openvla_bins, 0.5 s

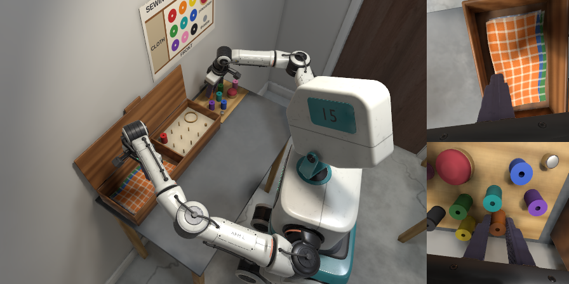R -15 -237 1473, -23 44 87, -55 67 -49, 27. L -231 123 1107, -1 58 81, -83 -46 31, 0. Base. Camera 1107, 1 -58 -81

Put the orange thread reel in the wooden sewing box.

128 106 94 128 128 128 47 128 128 128 128 128 128 0 128 128 128
